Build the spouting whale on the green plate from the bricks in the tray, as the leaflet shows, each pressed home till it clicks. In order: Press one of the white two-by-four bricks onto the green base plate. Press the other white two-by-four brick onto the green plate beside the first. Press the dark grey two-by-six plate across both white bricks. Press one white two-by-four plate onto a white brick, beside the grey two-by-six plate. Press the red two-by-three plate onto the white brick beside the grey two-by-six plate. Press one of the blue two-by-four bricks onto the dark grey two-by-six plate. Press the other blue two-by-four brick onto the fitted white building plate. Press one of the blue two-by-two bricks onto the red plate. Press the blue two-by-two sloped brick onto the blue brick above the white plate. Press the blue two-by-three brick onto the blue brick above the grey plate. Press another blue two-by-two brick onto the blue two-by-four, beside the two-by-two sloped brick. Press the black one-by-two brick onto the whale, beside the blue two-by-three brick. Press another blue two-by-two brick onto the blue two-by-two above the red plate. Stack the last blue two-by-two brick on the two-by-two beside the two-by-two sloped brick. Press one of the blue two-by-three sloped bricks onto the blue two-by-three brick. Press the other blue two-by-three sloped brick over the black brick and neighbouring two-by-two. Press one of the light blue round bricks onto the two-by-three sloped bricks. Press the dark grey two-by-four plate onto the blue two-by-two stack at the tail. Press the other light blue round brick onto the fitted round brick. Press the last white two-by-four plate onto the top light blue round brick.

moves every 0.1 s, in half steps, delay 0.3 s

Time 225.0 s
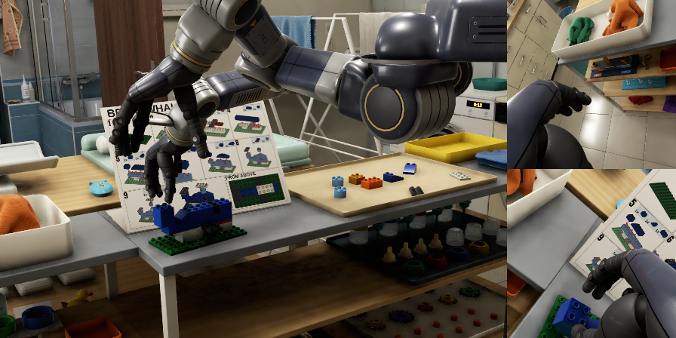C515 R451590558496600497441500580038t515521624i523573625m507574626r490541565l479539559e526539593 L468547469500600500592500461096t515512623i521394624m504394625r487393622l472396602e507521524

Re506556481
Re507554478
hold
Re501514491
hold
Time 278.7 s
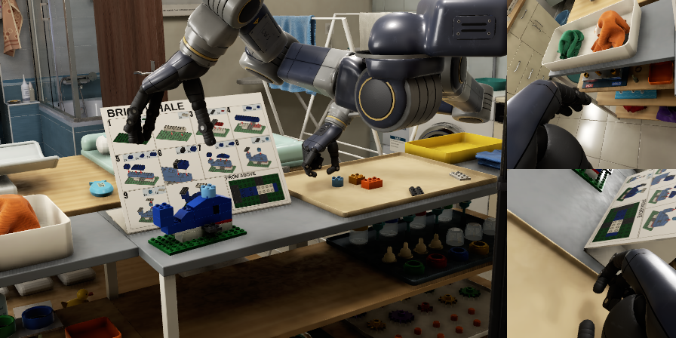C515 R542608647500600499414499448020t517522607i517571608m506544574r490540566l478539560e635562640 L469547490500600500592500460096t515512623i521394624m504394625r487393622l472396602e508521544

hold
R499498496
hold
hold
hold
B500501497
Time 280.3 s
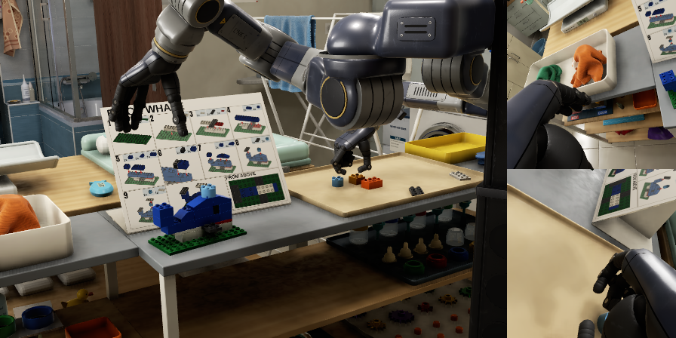C515 R567608650500600499404500473020t517522607i517571608m506544574r490540566l478539560e656561619 L456547518500600500578500438096t515512623i521394624m504394625r487393622l472396602e508521560

B507516432
B506514440
B505512450
B504509461
B502506473
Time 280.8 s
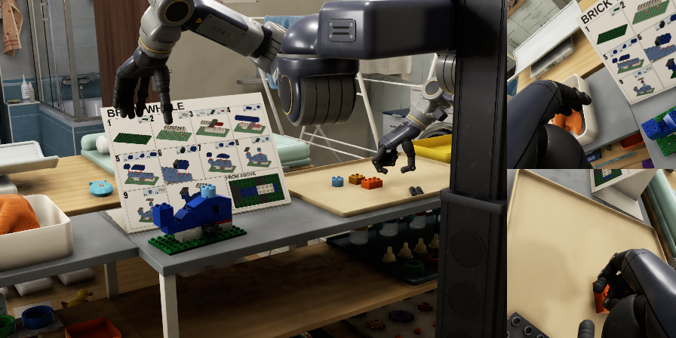C515 R595608646499600499400499501020t517522607i517571608m506544574r490540566l478539560e670561593 L451547550500600500558500418096t515512623i521394624m504394625r487393622l472396602e512521575

B501503486
hold
hold
hold
hold
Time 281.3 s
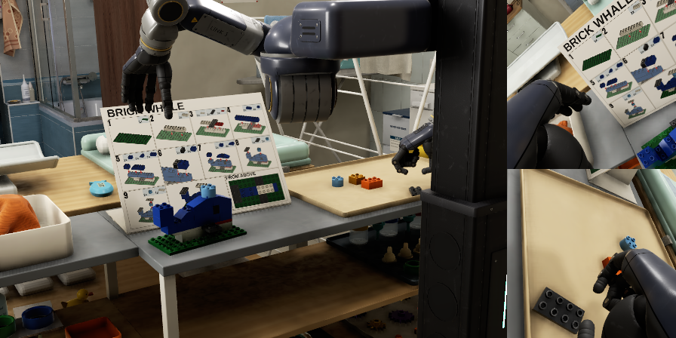C515 R601608644499600499400499508020t517522607i517571608m506544574r490540566l478539560e674562584 L451547558500600500552500414096t515512623i521394624m504394625r487393622l472396602e515521580

R501518480501500497500
R502538465502502495500
R501544474500502496500
R500538489
R499528498
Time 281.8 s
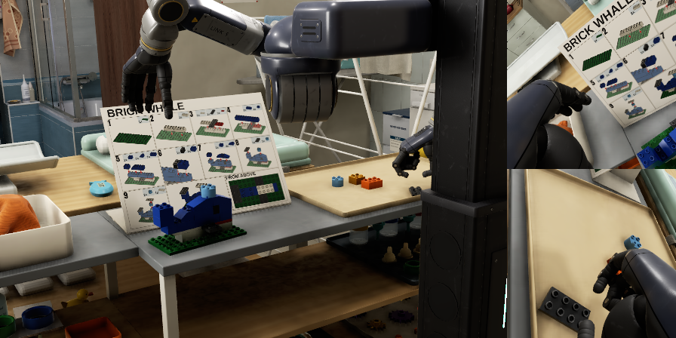C515 R602613641501600500400501508020t517522607i517571608m506544574r490540566l478539560e674563581 L451547558500600500552500415096t515512623i521394624m504394625r487393622l472396602e515521579

R500516500
hold
hold
hold
Rt500505500i500495500
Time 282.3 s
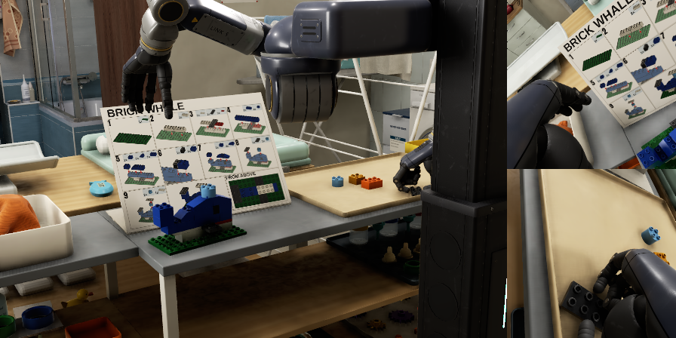C515 R602619640502600499400502508020t517522607i517571608m506544574r490540566l478539560e673567580 L451547558500600500552500415096t515512623i521394624m504394625r487393622l472396602e515521579

hold
Rt501504500i501495500
Rt500498499i500499499
Rt500503498i501495497m500500499r500500499l501500499
Rt500508497i501491496m500500497r500500497l501500497
Rt501512496i502488495
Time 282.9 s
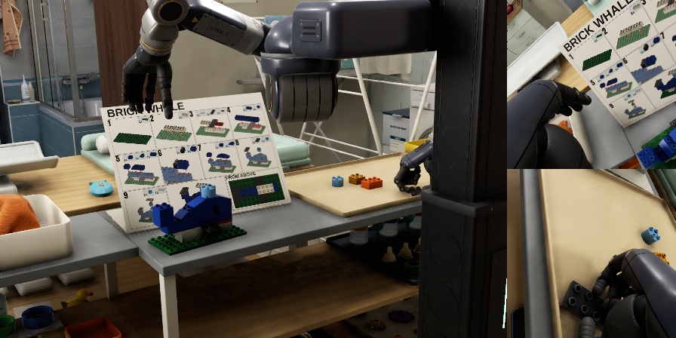C515 R602619640502600500400502508015t517525607i517568608m506544574r490540566l478539560e673566580 L451547558500600500552500415096t515512623i521394624m504394625r487393622l472396602e515521579

Rm500500497r500500497
Rt501513495i502487495m500500497r500500497l501501497
Rm500500497
Rm500500497r500500497
Rm500500497r500500497l500500498
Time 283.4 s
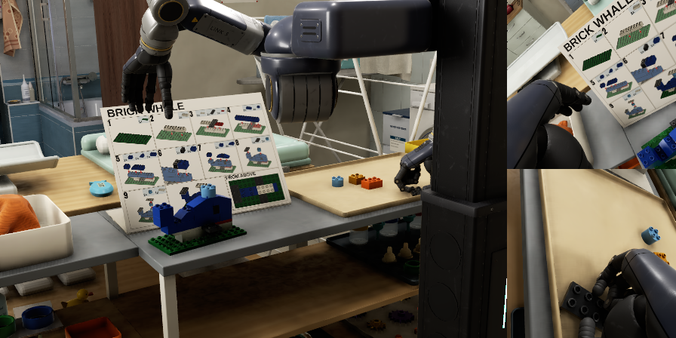C515 R602619640502600499400502508015t517525607i517567608m506544570r490540562l479540556e673566580 L451547558500600500552500415096t515512623i521394624m504394625r487393622l472396602e515521579

hold
R499498496m500500497r500501497l500500498
R499492496
R499476498m500500497l500501499e507484506
R499450498e511472511
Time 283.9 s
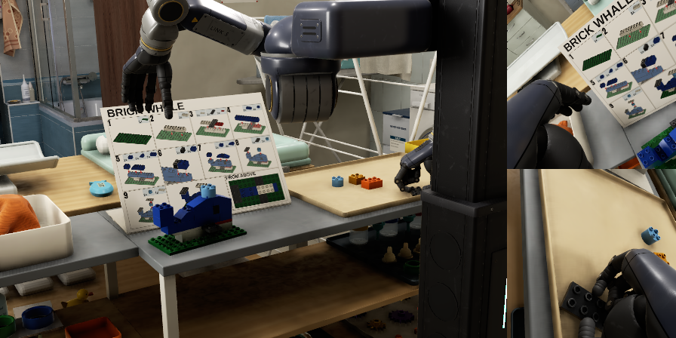C515 R602619640502600499400502508015t517525607i517567608m506544566r490540558l479540553e673566580 L451547558500600500552500415096t515512623i521394624m504394625r487393622l472396602e515521579

R499442496m500501498r499501499l500501499
R499452496
R499470496
Rr500502499l500501499
hold
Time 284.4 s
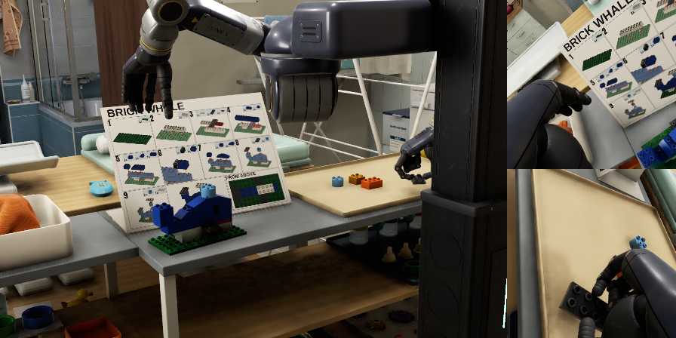C515 R602608639502600500400502508016t517525607i517567608m506545563r490541556l478541551e675561581 L451547558500600500552500415096t515512623i521394624m504394625r487393622l472396602e515521579

hold
R499498498 B499499504
B495495515
B489490531
B483484547
B479480558
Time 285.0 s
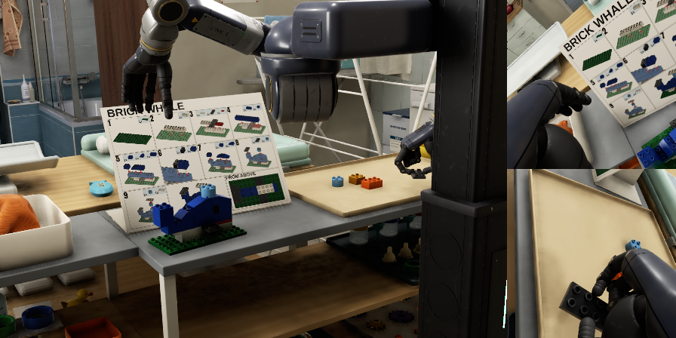C515 R600607640502600499400502507016t517525607i517567608m506545563r490543556l478542550e675561583 L451547556500600500553500415096t515512623i521394624m504394625r487393622l472396602e514521578

B477478565
B477477568
B477478567
B479480562
B483483552
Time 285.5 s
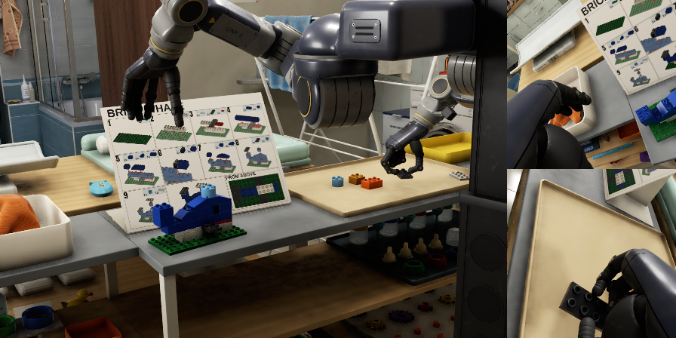C515 R588607639502600500401502485016t517525607i517567608m506545563r490543556l478542550e673561600 L461547524500600500571500429096t515512623i521394624m504394625r487393622l472396602e517521560

B487487538
B492493522
hold
hold
hold
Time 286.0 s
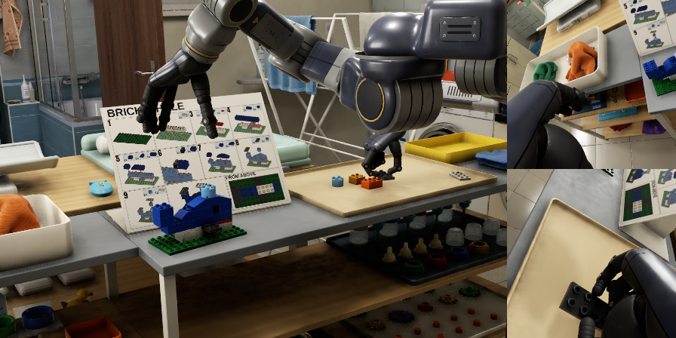C515 R578607637502600500405502468016t517525607i517567608m506545563r490543556l478542550e668561614 L472547503500600500581500442096t515512623i521394624m504394625r487393622l472396602e522521547

hold
hold
R478492482500498500500
R451484465
R429480454500496500500
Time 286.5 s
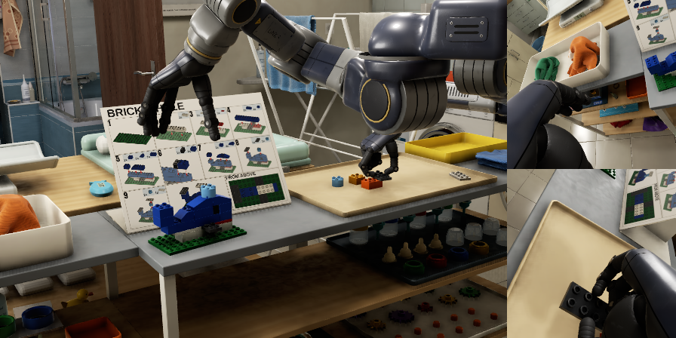C515 R577607637502600500405502468016t517525607i517567608m506545563r490543556l478542550e668561613 L472547502500600500582500442096t515512623i521394624m504394625r487393622l472396602e522521547

R418478447500494500500e447488552
R412476443502494499500e434484559
R412474441503494501500e425486556
R412474441501494502500e416488551
R412474441501494502500e409484547
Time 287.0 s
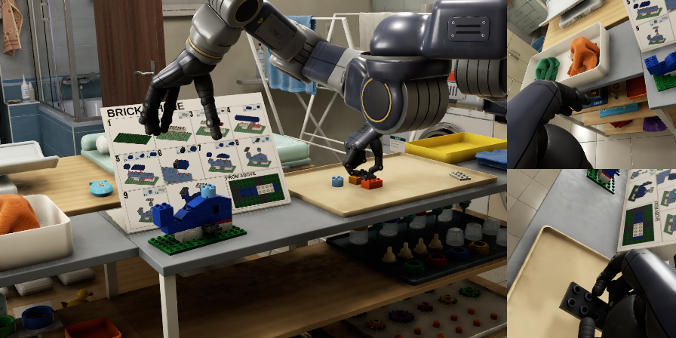C515 R559602626503600501407503464016t517525607i517567608m506545563r490543556l478542550e656558625 L472547502500600500582500442096t515512623i521394624m504394625r487393622l472396602e522521547

R412474441500494500500e403484543
R412474441500494500500e396484535
R412474443501494502500e394482525
R414476442501494502500e395480516
R414474441499492503500e394478508
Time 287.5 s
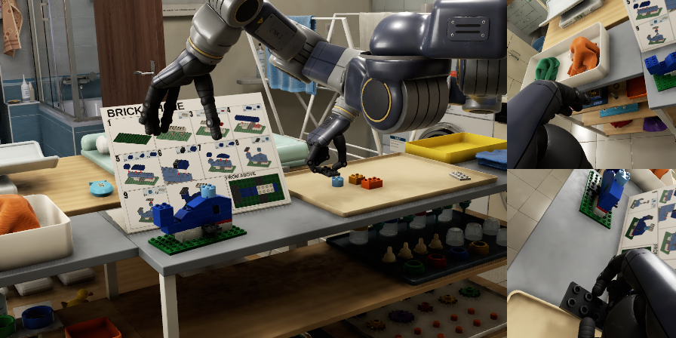C515 R537596612503600501409503459016t517525607i517567608m506545563r490543556l478542550e630554638 L472547502500600500582500442096t515512623i521394624m504394625r487393622l472396602e522521547

R414474441499492503500e392480498
R412474443501494502500e391476489
R412476443500494500500
R414474441500494500500
R414476441501494502500
